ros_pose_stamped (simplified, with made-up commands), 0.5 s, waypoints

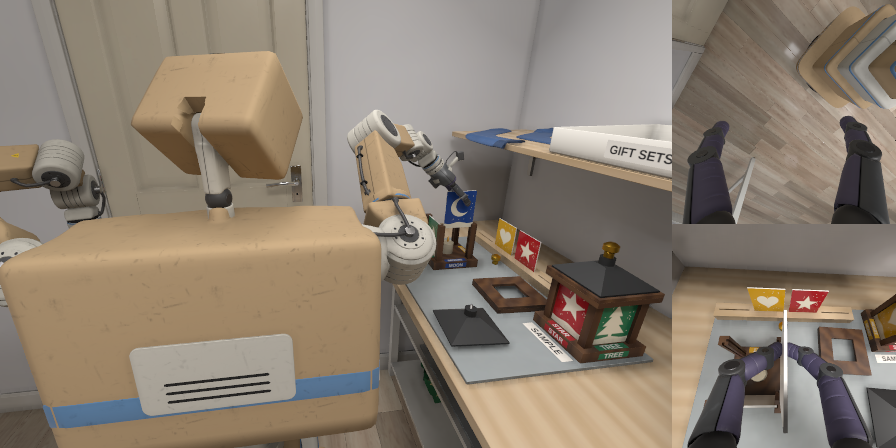R 474 -628 228, -4 -69 -72, -100 3 3, 0, tips 0 -8 146, 0 6 146. L 274 331 128, -1 0 -100, -72 -70 1, 126, tips 0 75 146, 0 -74 147. Base. Camera -454 -108 543, 93 -12 -36, -13 -99 -1
right_pose: {position: {x: 0.4741, y: -0.6277, z: 0.2280}, orientation: {x: 0.649, y: -0.663, z: 0.249, w: 0.277}}
right_gripper: {position: 0.0000}
right_thumb: {thumb_x: 0.0000, thumb_y: -0.0079, thumb_z: 0.1455}
right_index: {index_x: 0.0000, index_y: 0.0057, index_z: 0.1463}
left_pose: {position: {x: 0.2737, y: 0.3312, z: 0.1282}, orientation: {x: 0.921, y: -0.390, z: -0.002, w: 0.003}}
left_gripper: {position: 0.1261}
left_thumb: {thumb_x: 0.0000, thumb_y: 0.0745, thumb_z: 0.1460}
left_index: {index_x: 0.0000, index_y: -0.0740, index_z: 0.1466}
base: {forward: 0.0000, left: 0.0000, turn_left: 0.000}

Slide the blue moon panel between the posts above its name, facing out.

right_pose: {position: {x: 0.4737, y: -0.6274, z: 0.1760}, orientation: {x: 0.649, y: -0.663, z: 0.249, w: 0.277}}
right_thumb: {thumb_x: 0.0000, thumb_y: 0.0071, thumb_z: 0.1372}
right_index: {index_x: 0.0000, index_y: -0.0174, index_z: 0.1328}
left_pose: {position: {x: 0.2738, y: 0.3311, z: 0.1282}, orientation: {x: 0.921, y: -0.390, z: -0.003, w: 0.002}}
